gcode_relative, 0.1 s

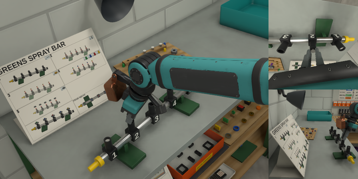R 517 174 125, 30 18 -94, -52 85 0, 15. Base. Camera -133 446 782, 72 -33 -61, -49 -87 -10

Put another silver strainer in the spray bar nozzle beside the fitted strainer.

G91 G1 X-0.4 Y0.3 Z-0.1 A0.0 B0.0 C0.0 S29.7
